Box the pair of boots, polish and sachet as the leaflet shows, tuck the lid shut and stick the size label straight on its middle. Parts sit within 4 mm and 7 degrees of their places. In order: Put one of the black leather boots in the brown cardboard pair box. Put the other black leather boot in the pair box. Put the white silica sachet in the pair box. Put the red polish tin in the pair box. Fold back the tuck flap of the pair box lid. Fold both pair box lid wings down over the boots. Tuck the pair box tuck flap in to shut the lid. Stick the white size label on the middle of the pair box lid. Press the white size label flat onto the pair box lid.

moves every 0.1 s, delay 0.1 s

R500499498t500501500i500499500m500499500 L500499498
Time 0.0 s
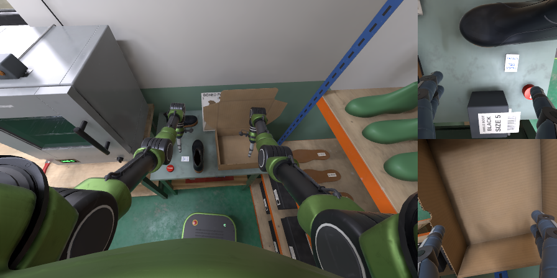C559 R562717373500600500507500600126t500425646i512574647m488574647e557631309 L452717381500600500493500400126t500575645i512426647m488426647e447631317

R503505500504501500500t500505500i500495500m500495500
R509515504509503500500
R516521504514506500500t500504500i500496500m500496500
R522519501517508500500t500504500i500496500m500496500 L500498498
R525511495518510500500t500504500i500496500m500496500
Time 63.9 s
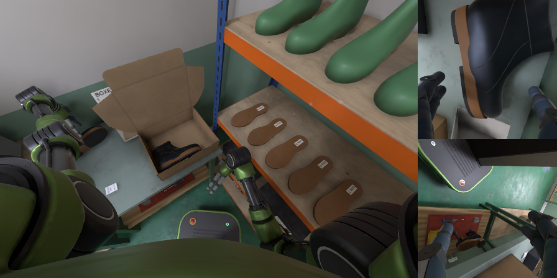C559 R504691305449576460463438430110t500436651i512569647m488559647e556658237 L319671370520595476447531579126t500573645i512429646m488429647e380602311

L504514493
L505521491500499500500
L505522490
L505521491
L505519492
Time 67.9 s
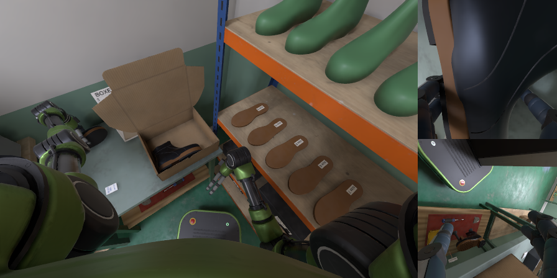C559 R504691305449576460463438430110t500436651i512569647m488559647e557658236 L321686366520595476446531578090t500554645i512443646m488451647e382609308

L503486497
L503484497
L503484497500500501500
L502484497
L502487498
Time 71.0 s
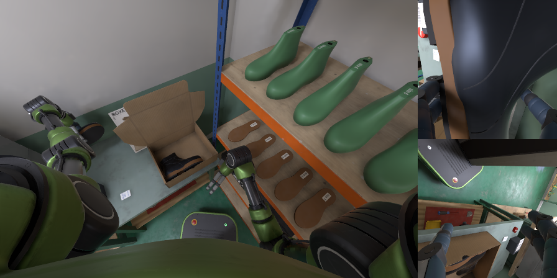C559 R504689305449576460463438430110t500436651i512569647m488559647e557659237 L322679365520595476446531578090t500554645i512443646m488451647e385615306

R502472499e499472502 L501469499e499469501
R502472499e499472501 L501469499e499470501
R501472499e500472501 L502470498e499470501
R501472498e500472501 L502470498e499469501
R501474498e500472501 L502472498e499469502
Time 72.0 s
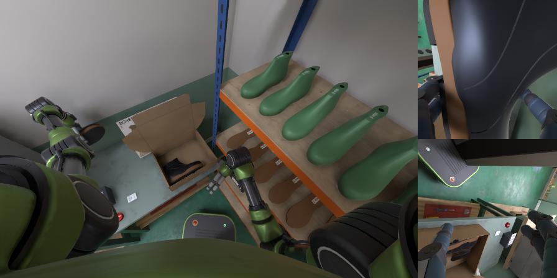C559 R504691305449576459463438430110t500436651i512569647m488559647e557658236 L322680365520595476446531578090t500554645i512443646m488451647e384614306

hold
hold
hold
L516503484498507499500
L530510471496515498500
L542517459495521497500
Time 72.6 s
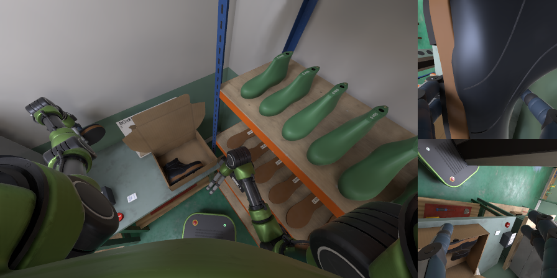C559 R504691305449576460463438430110t500436651i512569647m488559647e557658236 L324681363519595475449532580090t500554645i512443646m488451647e385615305

L546518455495523497500
L548518453495524497500
L548517453495524497500
L548517453495524498500
L548516453495524498500
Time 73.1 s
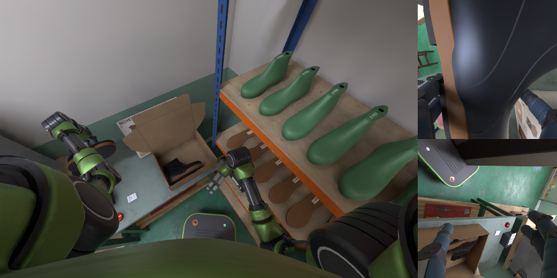C559 R504691305449576460463438430110t500436651i512569647m488559647e556658237 L341689345513592464478538590090t500554645i512443646m488451647e400637292

L549516453496525498500
L549514454496525498500
L549513455497525498500
L548512456497524498500
L547512458497524497500
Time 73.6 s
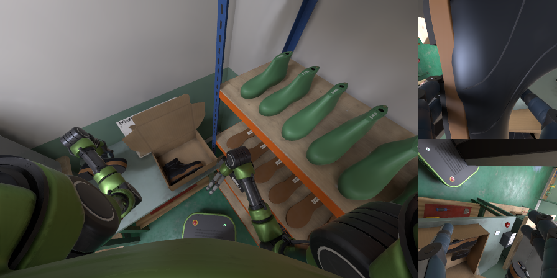C559 R504691305449576459463438430110t500436651i512569647m488559647e556658237 L360696327501590457511543590090t500554645i512444646m488451647e417651277

L547512460497524498500
L546511464498524498500
L546510467498524498500
L544508472499524498500
L543507477500524498500
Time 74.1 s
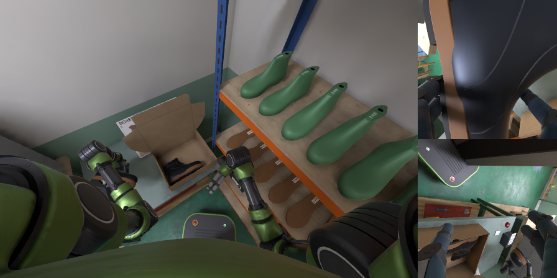C559 R504691305449576460463438430110t500436651i512569647m488559647e556658237 L378701312488589456541545579090t500554645i512444646m488451647e434657262

L541506484501524498500
L539505489501524498500
L536504494502524498500
L534503499502524498500
L532503504503524498500
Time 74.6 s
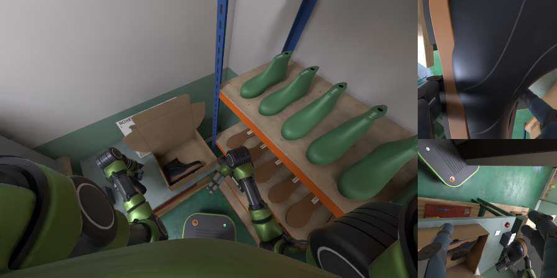C559 R504691305449576460463438430110t500436651i512569647m488559647e556658237 L394704307477590463567543561090t500554645i512444646m488451647e445658249

L531503508503524498500
L530503511503524499500
L530502513503524499500
L529502514504524499500
L529501515504524498500
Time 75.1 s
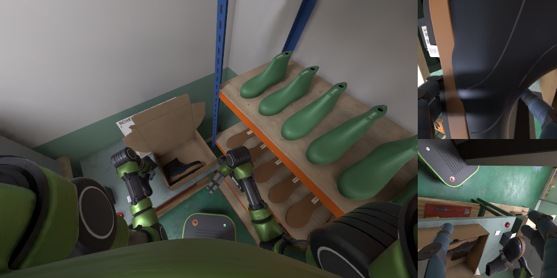C559 R504691305449576460463438430110t500436651i512569647m488559647e556658237 L405706312468591475584540536090t500554645i512443646m488451647e448658243

L528501517504524499500
L528500519504524499500
L527500521505525499500
L527500522505525499500
L527501523504524500500
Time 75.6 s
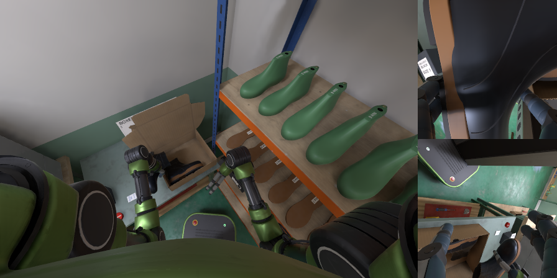C559 R504691305449576460463438430110t500436651i512569647m488559647e556658237 L416707320463593492593537507090t500554645i512443646m488451647e447657241

L527502523504524500500
L526502524504524500500
L526502525504524500500
L525502526504524500500
L524502526504524500500
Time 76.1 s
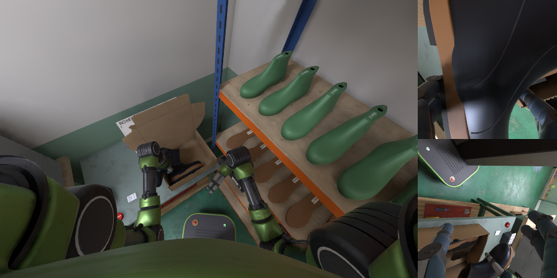C559 R504691305449576460463438430110t500436651i512569647m488559647e556658237 L427709331463592509590538477090t500554645i512443646m488451647e444658244

L523502527503525500500
L523502528503525500500
L523502530503525501500
L522503531504524501500
L521503532503524501500
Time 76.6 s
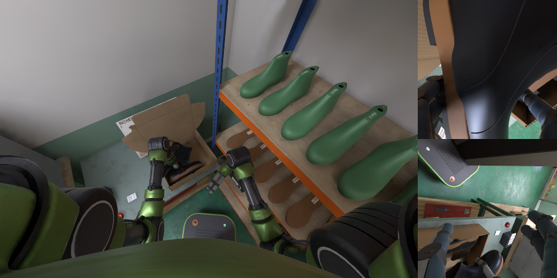C559 R504691305449576460463438430110t500436651i512569647m488559647e556658237 L436711343468591525576540449090t500554645i512443646m488451647e443658251

L521504533502524501500
L521504535501524502500
L520505536500524503500
L519505537499524503500
L518505537497524503500
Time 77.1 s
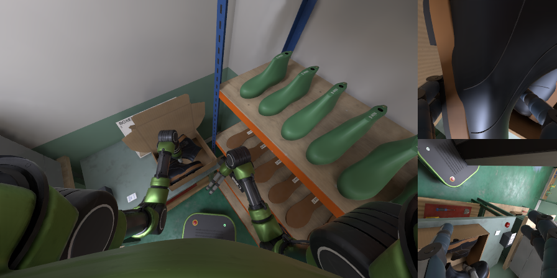C559 R504691305449576460463438430110t500436651i512569647m488559647e556658237 L444713358475590535554543427090t500554645i512444646m488451647e443658263

L517504538496524503500
L515503536495522504500
L511501525496516503500
L507499513
hold
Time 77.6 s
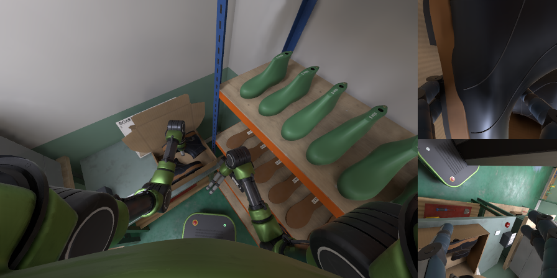C559 R504691305449576460463438430110t500436651i512569647m488559647e556658236 L450716371481591536528540413090t500554645i512443646m488451647e446654280

hold
L500498498501500499500
hold
L500498499
L499504503499500498500
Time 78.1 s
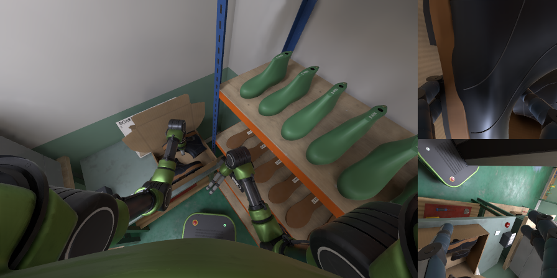C559 R504691305449576460463438430110t500436651i512569647m488559647e556658237 L451716372482591537526540412090t500554645i512444646m488451647e446653281

L496516508495500496500
L494527511493500495500
L493533511493500495500
L495535508495500496500
L497534505
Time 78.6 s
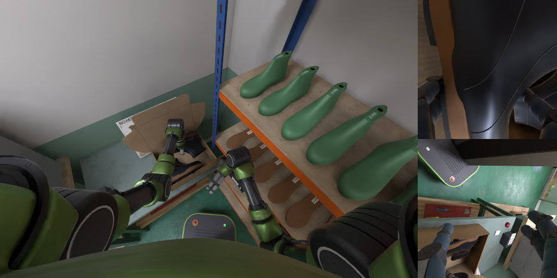C559 R504691305449576460463438430110t500436651i512569647m488559647e556658237 L449725376486594530528533410090t500554645i512443646m488451647e446651289

L499531502
L500527500
L500524499
L500521499
L500518499
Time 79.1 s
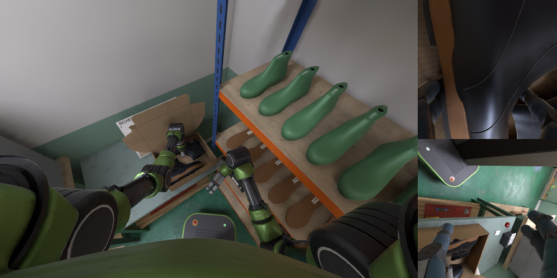C559 R504691305449576460463438430110t500436651i512569647m488559647e556658236 L448738377487595528528531409090t500554645i512443646m488451647e445647296

L500514500
L500511499
L500508500
L500505499
hold
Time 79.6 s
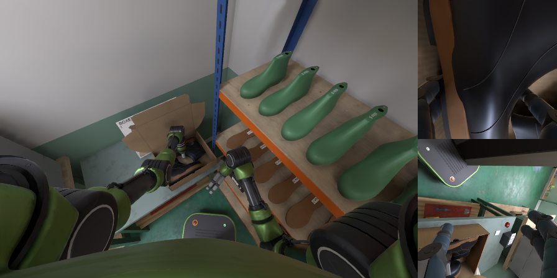C559 R504691305449576460463438430110t500436651i512569647m488559647e556658236 L448744377487595528528531409090t500554645i512443646m488451647e446644301

hold
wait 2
Lt500507502i500500501m500500501
Lt500504503
Lt500501504i500501500
Lt500502503m500501500
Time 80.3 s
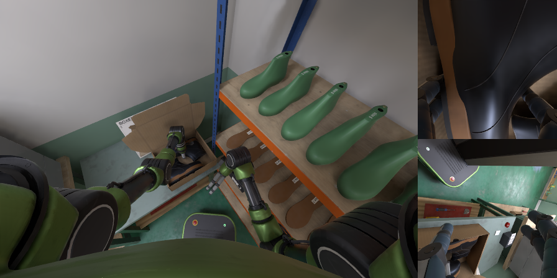C559 R504691305449576460463438430110t500436651i512569647m488559647e556658237 L448744378488595528529531409095t500558647i512442647m488450647e446644302

Lt500506501
Lt500513497
Lt500519494
hold
hold
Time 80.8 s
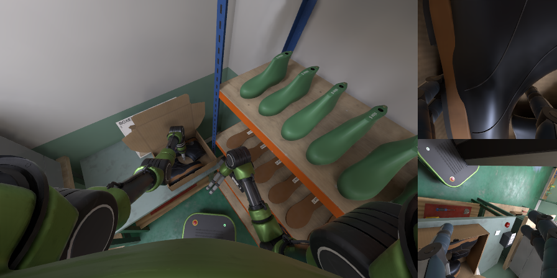C559 R504691305449576460463438430110t500436651i512569647m488559647e556658237 L448744377488595528529531409107t500571646i512442646m488450647e446644302

hold
L500493498
L500487498
L501478498
L501474498t500496501
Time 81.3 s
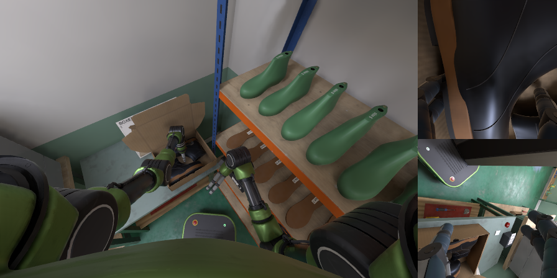C559 R504691305449576460463438430110t500436651i512569647m488559647e556658236 L448743377488595528529531409116t500580643i512443646m488450647e446645300

L502473498502501502500
L502476498505500503500t500496501
L502483498505500503500
L502491498
Lt500499501
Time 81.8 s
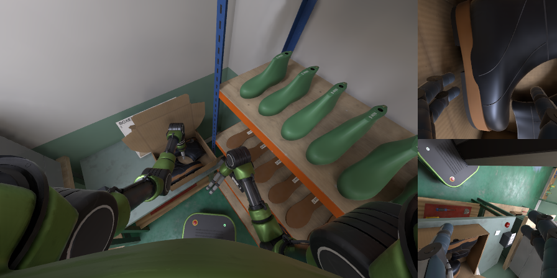C559 R504691305449576460463438430110t500436651i512569647m488559647e556658237 L449734377486594532528535410111t500575644i512444646m488451647e446649293

hold
Lt500499501
L501498499502500501500
L503495498508500505500
L505492496514500509500
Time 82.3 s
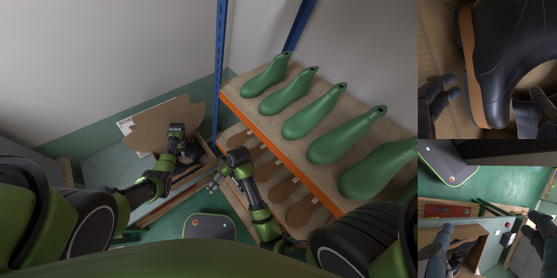C559 R504691305449576460463438430110t500436651i512569647m488559647e556658237 L449733377485593533527536411110t500574645i512444646m488451647e446649291

L507490494519500512500
L508491494520500513500
L508496496520500512500
L506501498518500511500
L504502499
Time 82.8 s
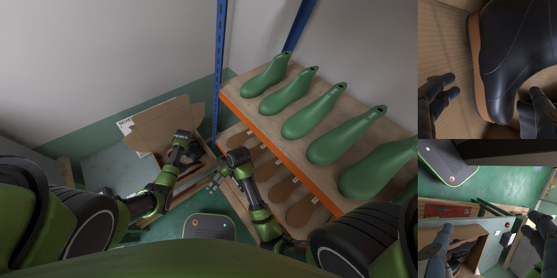C559 R504691305449576460463438430110t500436651i512569647m488559647e556658237 L451730376472580553520559422110t500574646i512444646m488451647e447654278

L502501499
hold
hold
hold
hold
hold
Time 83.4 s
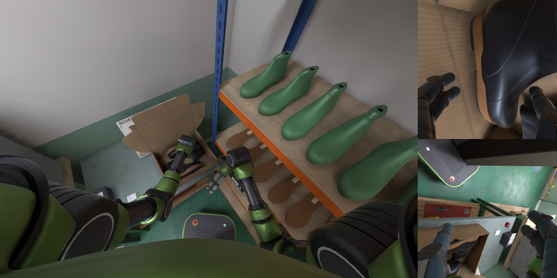C559 R504691305449576460463438430110t500436651i512569647m488559647e556658237 L452730376468573561516567428110t500574646i512444646m488451647e448655274

L499500500
L499501500
hold
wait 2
L501499499501501500500
hold
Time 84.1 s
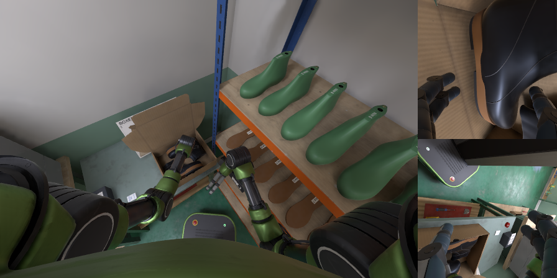C559 R504691305449576460463438430110t500436651i512569647m488559647e556658237 L452731377468573561516567428110t500574646i512444646m488451647e448655274

L500499500
L499499502t500499500
L497500503
L497500504t500498500
L496499505501500501500t500497501
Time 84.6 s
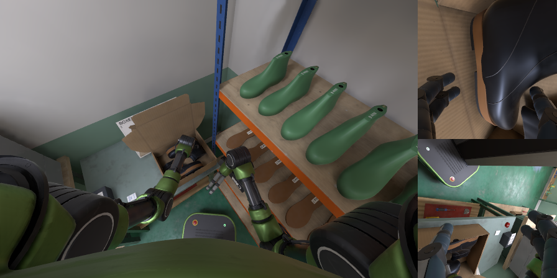C559 R504691305449576460463438430110t500436651i512569647m488559647e556658237 L452731377468572561516568428110t500575645i512444646m488451647e448655274

L496499505t500496502
L497499504t500494503
Lt500494503
hold
hold
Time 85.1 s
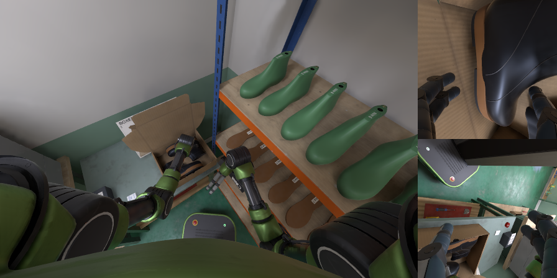C559 R504691305449576460463438430110t500436651i512569647m488559647e556658237 L451731379467572561515568428108t500572646i512444646m488451647e448655276

Lt500498500
L501499499t500500499
L502495496t500502498
L504489492t500504498
L504479490t500505498
L503470489t500502500
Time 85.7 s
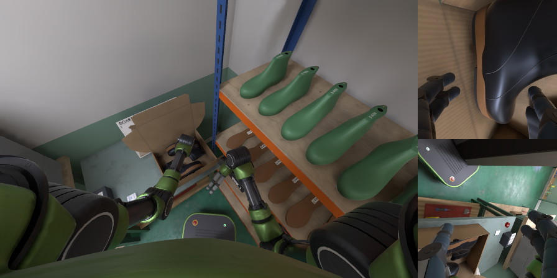C559 R504691305449576460463438430110t500436651i512569647m488559647e556658237 L451730378467572562515568429109t500573645i512444646m488451647e448655274

L498467485498499499500t500499501
L491470478496499499500
L481479467493497499500
L473489457490497499500
L468495449487496499500
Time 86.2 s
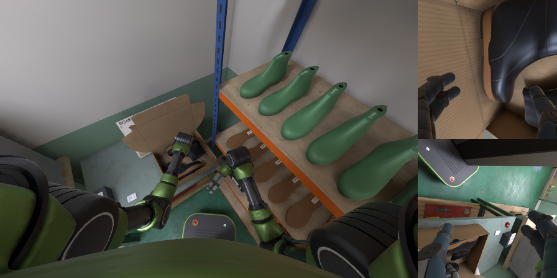C559 R504691305449576460463438430110t500436651i512569647m488559647e556658237 L449718371468574559517566426110t500574645i512444646m488451647e446657267

L466497446486495499500
L465499447486495499500
L466501450487495499500
L470506458488497498500
L475512468490498497500
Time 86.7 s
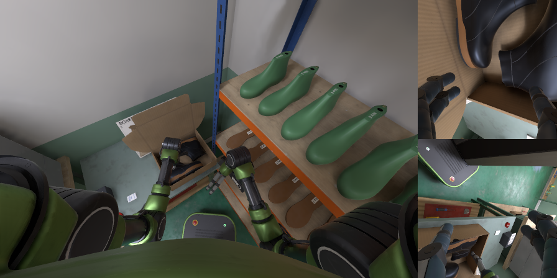C559 R504691305449576460463438430110t500436651i512569647m488559647e556658237 L436718350467584542522551417110t500574645i512444646m488451647e443658255

L480517478491499496500
L484520485492499496500
L489520492493500496500
L493519497494500496500
L496519499494500497500
